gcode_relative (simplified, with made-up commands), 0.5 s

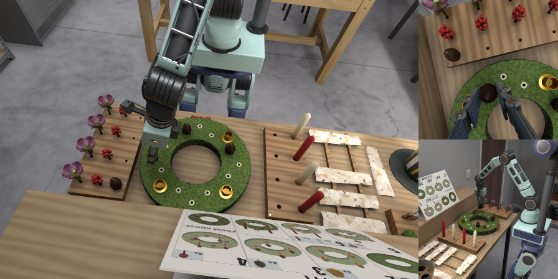R 517 -151 97, 1 -21 -98, -100 -3 0, 31. Base. Camera 853 7 716, -56 0 -83, -11 99 7

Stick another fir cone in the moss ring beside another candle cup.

G91 G1 X2.6 Y15.8 Z-6.6 A0.4 B-0.1 C0.6 S25.0
